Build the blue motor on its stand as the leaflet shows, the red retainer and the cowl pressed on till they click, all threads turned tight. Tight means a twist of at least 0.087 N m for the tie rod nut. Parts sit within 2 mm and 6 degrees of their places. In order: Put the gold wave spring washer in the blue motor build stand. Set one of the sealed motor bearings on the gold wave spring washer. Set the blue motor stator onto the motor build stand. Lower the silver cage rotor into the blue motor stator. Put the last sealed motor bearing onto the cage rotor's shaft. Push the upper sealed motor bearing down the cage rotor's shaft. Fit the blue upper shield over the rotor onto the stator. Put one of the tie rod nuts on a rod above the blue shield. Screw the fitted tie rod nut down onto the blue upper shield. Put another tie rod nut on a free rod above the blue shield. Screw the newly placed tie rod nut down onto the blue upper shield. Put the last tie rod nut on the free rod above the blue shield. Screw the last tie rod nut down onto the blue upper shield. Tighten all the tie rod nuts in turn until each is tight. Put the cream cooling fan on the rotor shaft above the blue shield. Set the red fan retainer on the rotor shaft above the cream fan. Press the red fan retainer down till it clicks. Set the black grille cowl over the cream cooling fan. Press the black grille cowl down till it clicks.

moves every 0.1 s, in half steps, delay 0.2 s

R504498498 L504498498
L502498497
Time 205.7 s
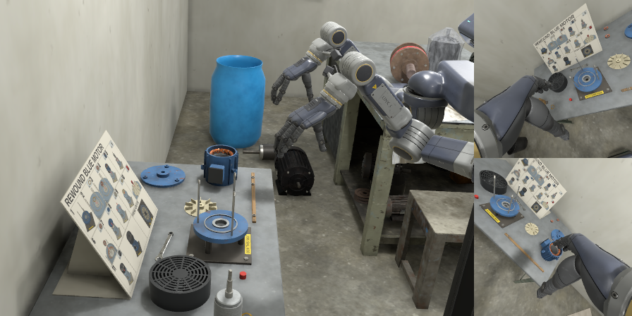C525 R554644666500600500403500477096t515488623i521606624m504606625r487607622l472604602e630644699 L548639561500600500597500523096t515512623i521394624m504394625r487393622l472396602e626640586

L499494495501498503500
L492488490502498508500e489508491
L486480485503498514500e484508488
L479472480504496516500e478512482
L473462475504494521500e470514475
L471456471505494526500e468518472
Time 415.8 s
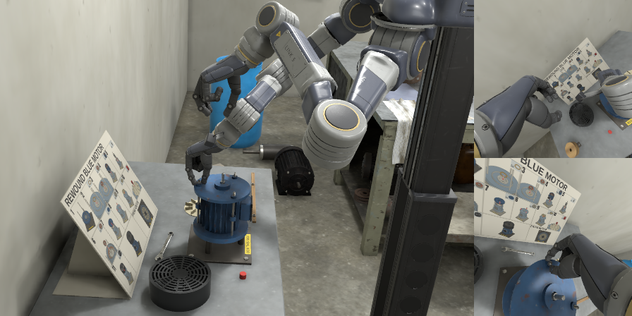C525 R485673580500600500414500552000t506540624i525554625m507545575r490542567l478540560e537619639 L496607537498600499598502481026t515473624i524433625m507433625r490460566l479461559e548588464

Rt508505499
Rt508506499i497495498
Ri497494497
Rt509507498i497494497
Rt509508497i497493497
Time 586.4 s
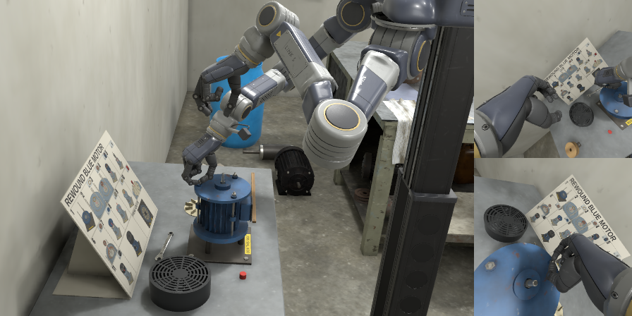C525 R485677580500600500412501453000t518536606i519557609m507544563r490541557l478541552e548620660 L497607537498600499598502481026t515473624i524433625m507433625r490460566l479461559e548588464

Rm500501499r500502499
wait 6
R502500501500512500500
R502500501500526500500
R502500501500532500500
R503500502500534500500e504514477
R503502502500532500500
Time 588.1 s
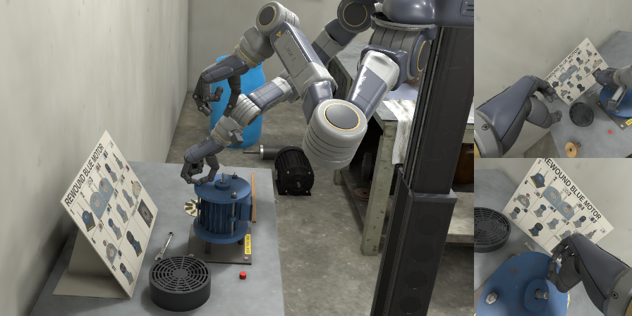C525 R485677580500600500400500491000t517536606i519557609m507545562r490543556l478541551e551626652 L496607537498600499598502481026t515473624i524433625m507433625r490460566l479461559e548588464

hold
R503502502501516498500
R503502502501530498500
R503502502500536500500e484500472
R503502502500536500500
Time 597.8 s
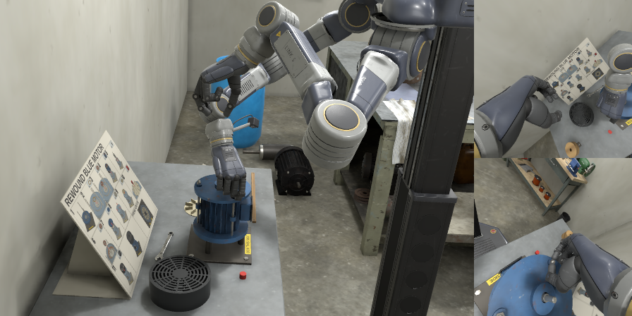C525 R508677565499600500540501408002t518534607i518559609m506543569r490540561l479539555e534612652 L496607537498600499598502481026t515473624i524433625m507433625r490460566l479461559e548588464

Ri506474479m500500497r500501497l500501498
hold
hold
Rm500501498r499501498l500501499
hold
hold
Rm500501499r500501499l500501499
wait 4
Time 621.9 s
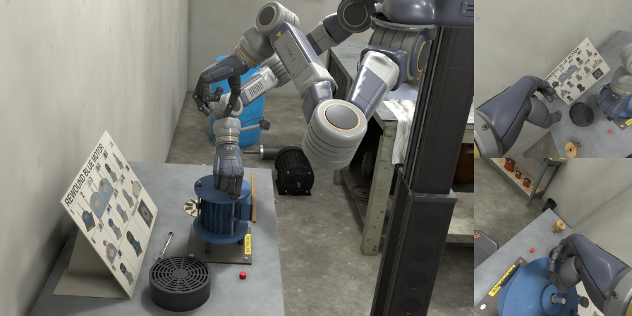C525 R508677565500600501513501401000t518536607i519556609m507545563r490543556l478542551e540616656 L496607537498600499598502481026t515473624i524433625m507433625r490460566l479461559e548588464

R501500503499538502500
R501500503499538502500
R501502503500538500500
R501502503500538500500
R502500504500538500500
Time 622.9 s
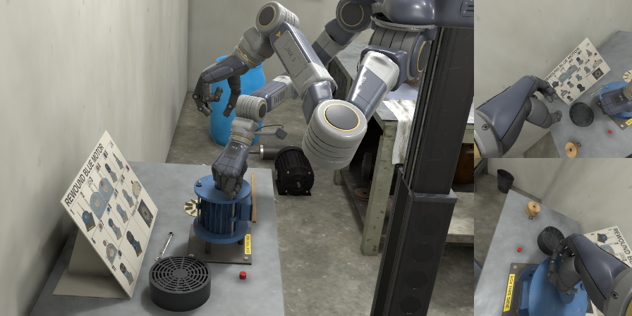C525 R508677565500600500452500412000t518536607i519556609m507545563r490543556l478542551e555626658 L496607537498600499598502481026t515473624i524433625m507433625r490460566l479461559e548588464

R503502502500538500500
R503502502500538500500
R503500502500538500500
R503500502500534500500
R503502502500520500500
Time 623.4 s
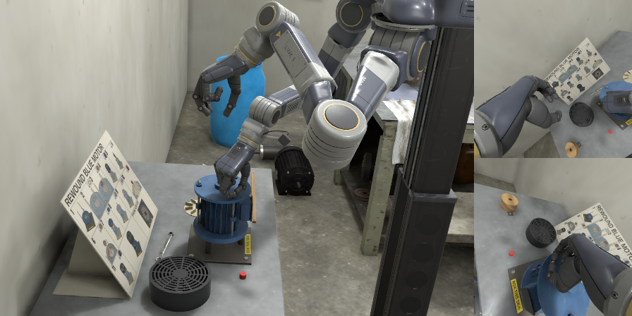C525 R508677566500600500424500435000t517536607i519556609m507545563r490543556l478542551e566634651 L496607537498600499598502481026t515473624i524433625m507433625r490460566l479461559e548588464

hold
hold
hold
hold
hold
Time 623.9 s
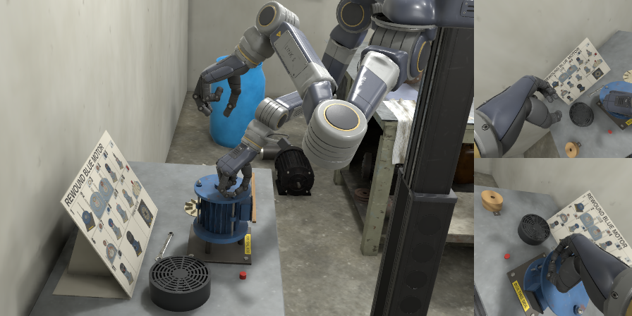C525 R508677566500600500415500448000t517536607i519556609m507545563r490543556l478542551e570636647 L496607537498600499598502481026t515473624i524433625m507433625r490460566l479461559e548588464

hold
hold
hold
hold
hold
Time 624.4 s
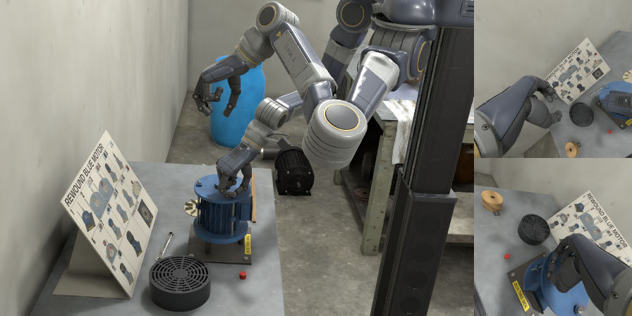C525 R508677566500600500415500448000t517536607i519556609m507545563r490543556l478542551e570636647 L496607537498600499598502481026t515473624i524433625m507433625r490460566l479461559e548588464

hold
hold
hold
hold
hold
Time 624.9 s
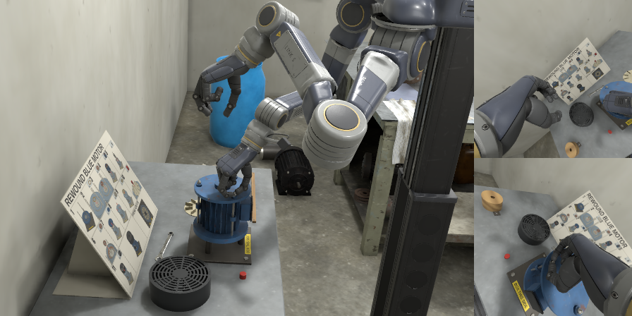C525 R508677566500600500415500448000t517536607i519556609m507545563r490543556l478542551e570636647 L496607537498600499598502481026t515473624i524433625m507433625r490460566l479461559e548588464

hold
R503500502500516500500
R503500502500532500500
R503502502500538500500e500504477
R503502502500538500500
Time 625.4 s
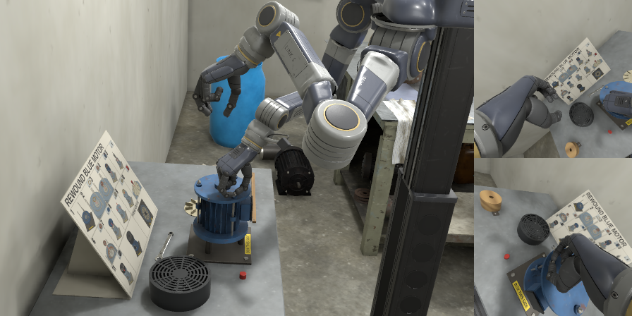C525 R508677566500600500414500449000t517536607i519556609m507545563r490543556l478542551e571637646 L496607537498600499598502481026t515473624i524433625m507433625r490460566l479461559e548588464

R503500502500536500500
R503502502501536498500
R503502502501538498500
R503500502502536501500
R503500502502522501500
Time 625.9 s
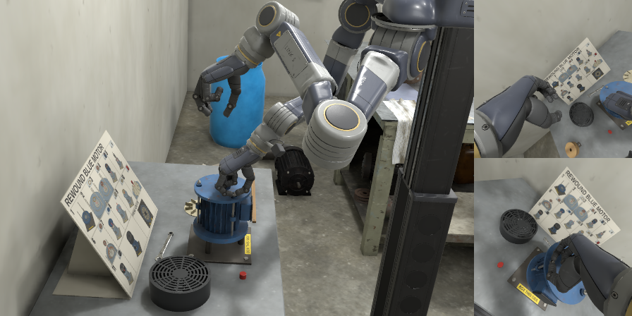C525 R508677566500600500402500482000t517536607i519556609m507545563r490543556l478542551e570637640 L496607537498600499598502481026t515473624i524433625m507433625r490460566l479461559e548588464

hold
hold
hold
R503500502500512500500
R503500502500526500500
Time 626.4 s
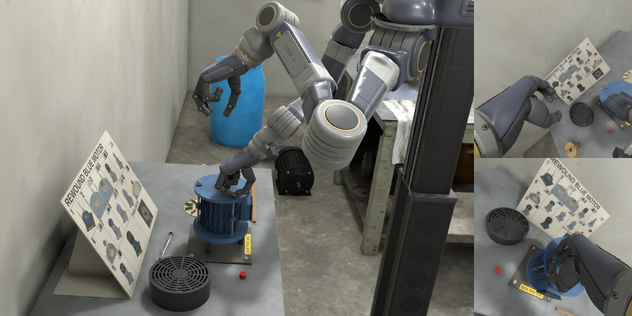C525 R508677566500600500400500503000t517536607i519556609m507545563r490543556l478542551e566637637 L496607537498600499598502481026t515473624i524433625m507433625r490460566l479461559e548588464

R503500502500530500500
R503500502500530500500
R503500502500530500500
R503500502500528500500t505524481i506476479
R503500502500518500500
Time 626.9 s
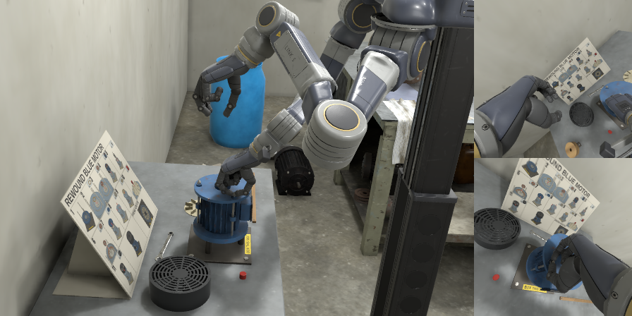C525 R509677566500600500404500527000t517536607i519556609m507545563r490543556l478542551e562636633 L496607537498600499598502481026t515473624i524433625m507433625r490460566l479461559e548588464

hold
hold
Rt503519487i504480485
Rt501507496i501492496
Rt500499500i500501500
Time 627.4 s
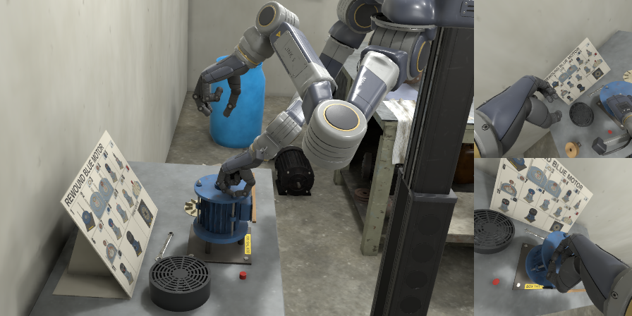C525 R509677566500600500407500537000t518536607i519556609m507545563r490543556l478542551e560635630 L496607537498600499598502481026t515473624i524433625m507433625r490460566l479461559e548588464

Rt500498500i500502500
Rt500496500i500504500
Rt500495500i499505500
R502500501t500495500i499507499m500499505r500498504l501498503
Rt500497500m500498507l501497504
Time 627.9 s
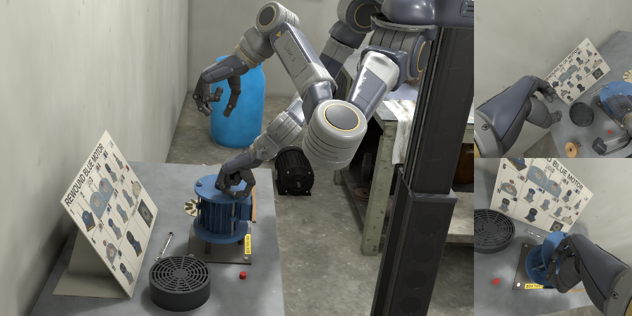C525 R509677566500600500407500537002t518534606i519558609m507545563r490543556l478542551e560635630 L496607537498600499598502481026t515473624i524433625m507433625r490460566l479461559e548588464

Rt500499500i500503499m500498508r500498507l500498504
Rm500500506r500500504
Ri500499500m500501504r500500503l500500502
Rr500500502
Rm500500502r500500502l501500502
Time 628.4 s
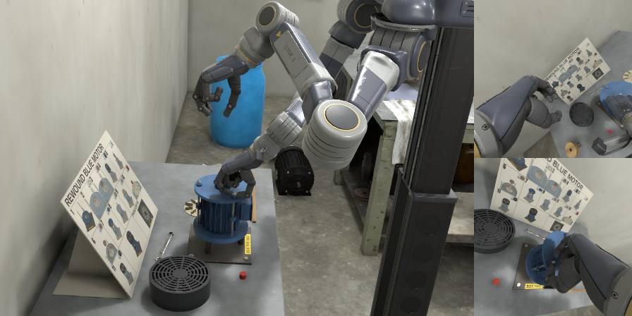C525 R509677566500600500407500537009t518530606i518564607m507543572r490541562l478540555e560635630 L496607537498600499598502481026t515473624i524433625m507433625r490460566l479461559e548588464

Rr500500502
Rr500500502l500500502
R502498501498496499500l500500502
R501500503498472499500r500499501e513504524
R501500503500446500500
R502500504500434500500
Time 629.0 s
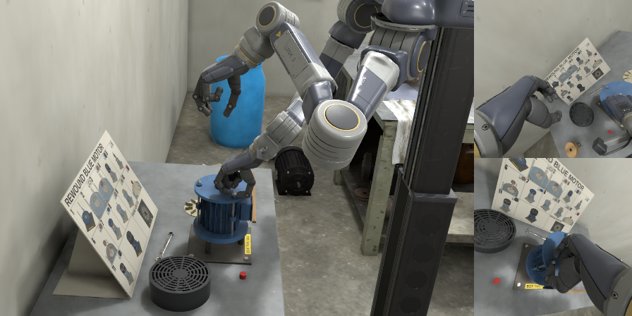C525 R509677566501600500407501536008t518530606i518564608m507543574r490541565l478540558e560635630 L496607537498600499598502481026t515473624i524433625m507433625r490460566l479461559e548588464

R502498501499432502500e548512540
R502498501499432502500
R502500501500432500500
R500498500500432500500e501492538
R500498500500432500500
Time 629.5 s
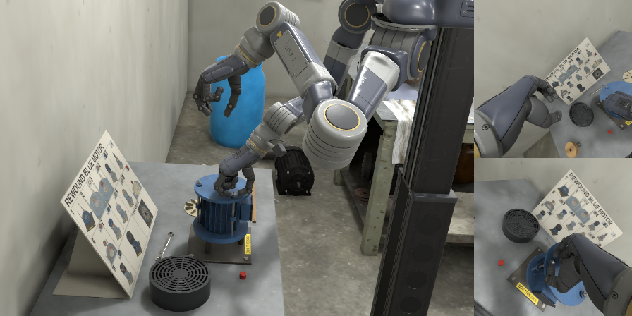C525 R509677566501600500404501472008t518530606i518564608m507543574r490540566l478540559e571638641 L497607537498600499598502481026t515473624i524433625m507433625r490460566l479461559e548588464

R499500502500434500500e449470554
R501500503500434500500
R501500503500432500500
R502500501498432499500
R503500499498432499500
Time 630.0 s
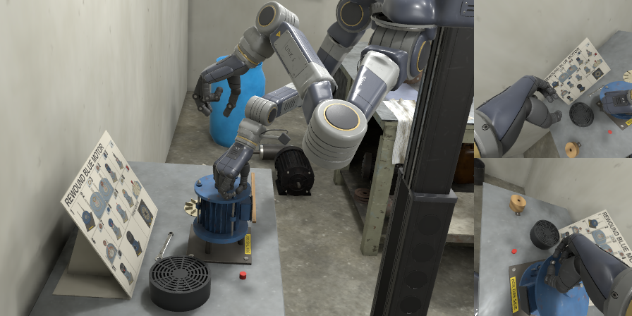C525 R508677565500600501440501420008t518530606i518564608m507543574r490540566l478540559e563632653 L496607537498600499598502481026t515473624i524433625m507433625r490460566l479461559e548588464

R503498499500432500500
R503498499500432500500
R503498499500432500500
R503498499500432500500
R504498498498436499500
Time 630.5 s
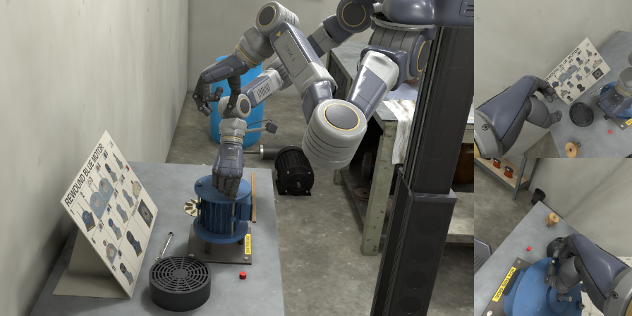C525 R508678565500600501500501400008t518530606i518564608m507543574r490540566l478540559e544618659 L496607537498600499598502481026t515473624i524433625m507433625r490460566l479461559e548588464

R504498498498460499500
hold
hold
R502498504
hold
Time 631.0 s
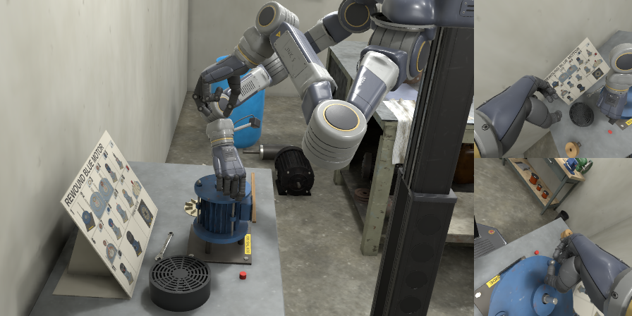C525 R508677565500600500536500407008t518530606i518564608m507543574r490540566l478540559e536614652 L496607537498600499598502481026t515473624i524433625m507433625r490460566l479461559e548588464

hold
Rt500504500i501496500
Rt500505500i501495500
hold
Ri500495500
Ri500495500
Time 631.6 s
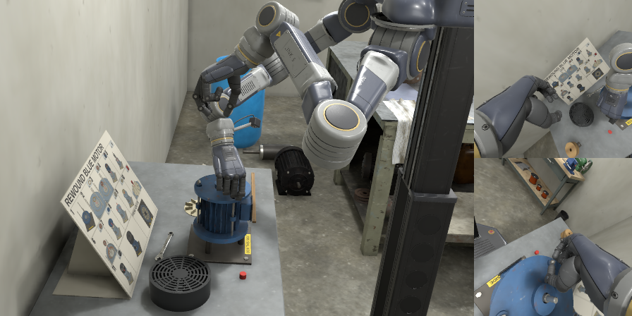C525 R508677565500600500536500407006t518532606i518562608m507543574r490540566l478540559e536614652 L496607537498600499598502481026t515473624i524433625m507433625r490460566l479461559e548588464

Rt499497500i500495500
Rt500498500i500499500
Rt500503498i501496497m500500499r500500499
Rt501506498i501495497m500500498r500500498l501500499
Rm500500497l501500498
